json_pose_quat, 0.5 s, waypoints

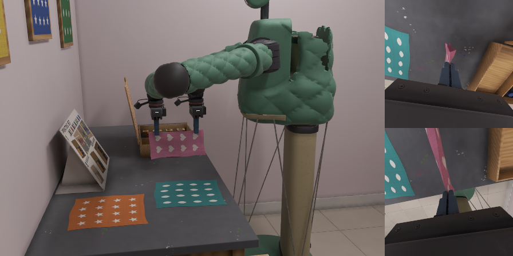R 373 160 174, 0 0 -100, 25 -97 1, 2. L 550 207 175, 0 0 -100, 24 -97 0, 2. Base. Camera 223 1929 635, 9 -97 -24, -100 -9 -1
{"right": {"position": [0.373, 0.160, 0.174], "rotation": [0.003, 0.992, 0.125, 0.001], "gripper": 0.002}, "left": {"position": [0.550, 0.207, 0.175], "rotation": [0.001, 0.992, 0.123, 0.001], "gripper": 0.002}, "base": [0.000, 0.000, 0.000]}

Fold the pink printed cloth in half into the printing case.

{"right": {"position": [0.380, 0.146, 0.180], "gripper": 0.001}, "left": {"position": [0.557, 0.191, 0.181], "rotation": [-0.002, 0.992, 0.124, 0.000], "gripper": 0.000}}
